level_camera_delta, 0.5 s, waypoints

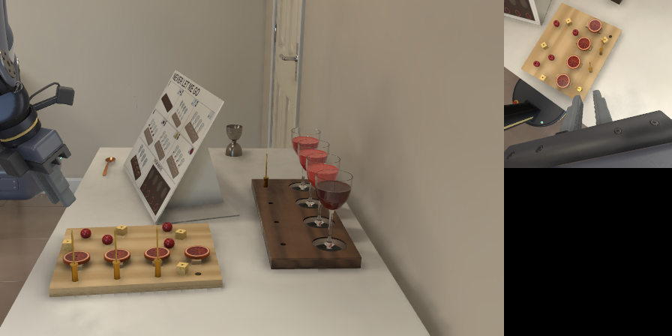R -287 342 888, 31 89 32, 80 -7 -59, 20. Base. Camera 1348, 1 31 95, 100 -3 0

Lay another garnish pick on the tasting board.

R467596521510536500500 B500500500
